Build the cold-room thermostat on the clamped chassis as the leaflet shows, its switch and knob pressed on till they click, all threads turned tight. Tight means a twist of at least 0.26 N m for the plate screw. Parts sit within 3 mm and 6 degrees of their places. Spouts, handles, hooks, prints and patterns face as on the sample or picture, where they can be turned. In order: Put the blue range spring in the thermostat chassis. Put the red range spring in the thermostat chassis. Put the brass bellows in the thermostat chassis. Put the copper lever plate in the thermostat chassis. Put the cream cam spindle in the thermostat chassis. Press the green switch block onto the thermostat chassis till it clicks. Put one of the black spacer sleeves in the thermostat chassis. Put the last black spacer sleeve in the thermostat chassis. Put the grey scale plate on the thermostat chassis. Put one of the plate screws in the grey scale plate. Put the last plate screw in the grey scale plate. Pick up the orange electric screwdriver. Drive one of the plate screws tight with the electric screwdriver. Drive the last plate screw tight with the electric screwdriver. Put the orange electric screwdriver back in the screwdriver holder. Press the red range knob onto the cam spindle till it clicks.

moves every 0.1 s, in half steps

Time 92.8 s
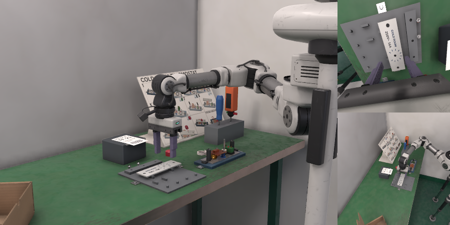C512 R492603569500600501428500569060e573541608

R473536483
R489528493
R500516500
hold
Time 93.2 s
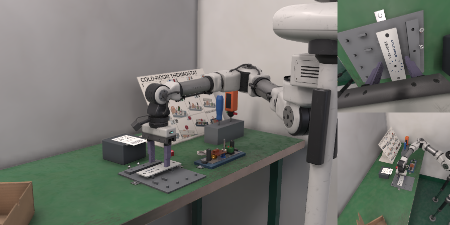C512 R488609567500600501428500569060e569544608

hold
hold
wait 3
R500508500
R499514498
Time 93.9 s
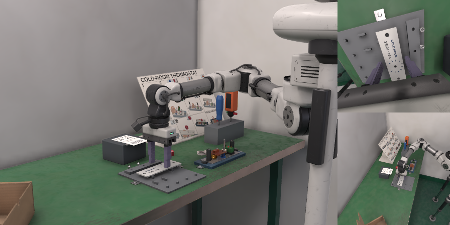C512 R488610567500600501428500569060e569544608

R499518498
R500516500498500501500
R500510500
hold
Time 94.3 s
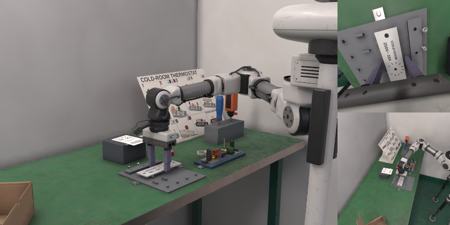C512 R488612567500600500428500569060e569546608

hold
R501500502500500500483
hold
R500500500
hold
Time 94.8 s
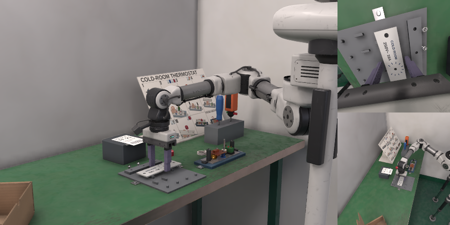C512 R488612567500600500428500569060e569546608

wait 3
R500500500500500500492
hold
hold
R500486500
R501472502
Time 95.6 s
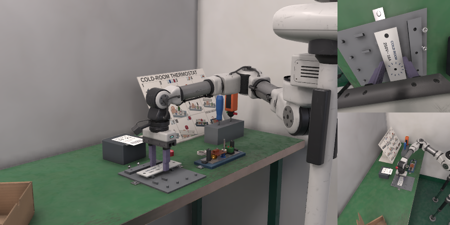C512 R488611566500600500428500569049e569545608

R508458506
R520454512
R544460526
R567470541
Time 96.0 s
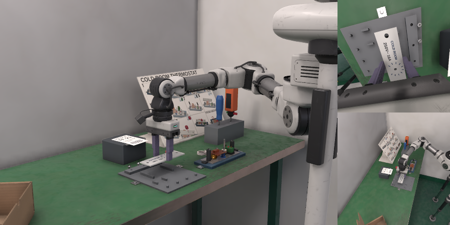C512 R493603569499600500428499569049e575541609

R586478551
R594478555
R598476557
R599476558
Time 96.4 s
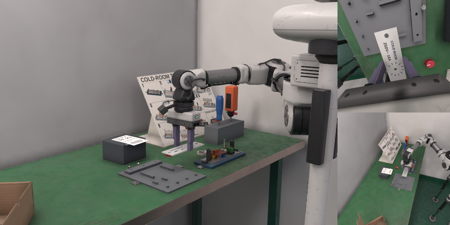C512 R511598580499600500428500569049e598539610

R599476558
R598476557502502499500
R594476555
R589480552
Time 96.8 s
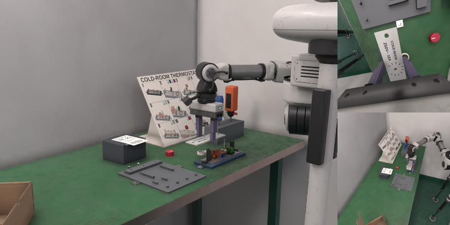C512 R531593592500600500428499570049e621539605

R574494543
R554508531
R530518517e528522490
R511522507e512518498
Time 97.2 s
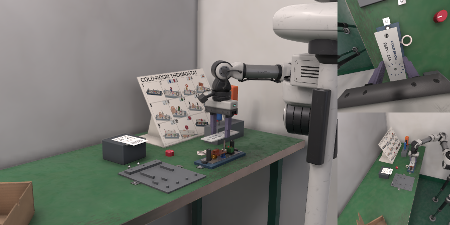C512 R543594599500600500428500570049e634542600

R501516502
hold
hold
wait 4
R500506500
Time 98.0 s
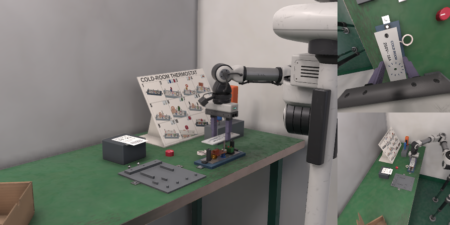C512 R544596599500600500428500570049e634543601

R500510500
R500512500
R500510500
R499508498
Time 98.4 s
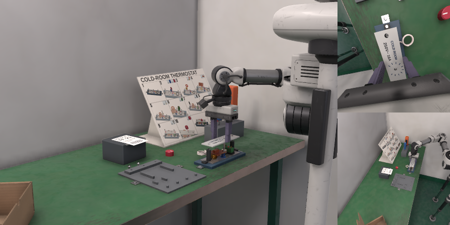C512 R544598599500600500428500570049e634544601

hold
R500500500
hold
hold
R500506500
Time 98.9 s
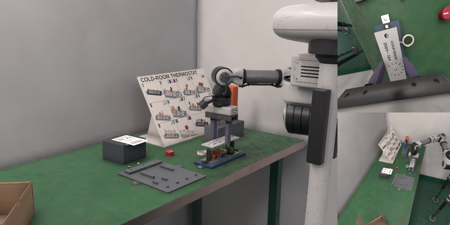C512 R543599599500600500428500570049e634545601

R500512500
R500514500
R500512500
R500510500
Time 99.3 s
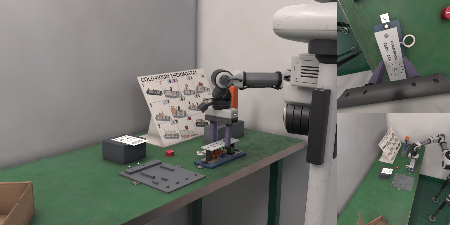C512 R544602599500600500428500570049e634546601

R500510500
hold
R500504500498500501500
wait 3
R501502502
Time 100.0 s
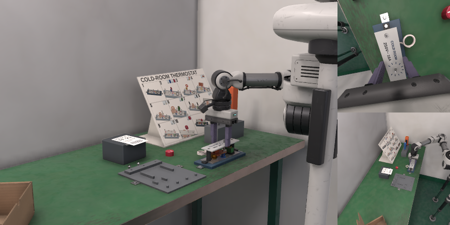C512 R544602599500600501428500570049e634546601

R500502503
R498502501
R497502500
R496502498
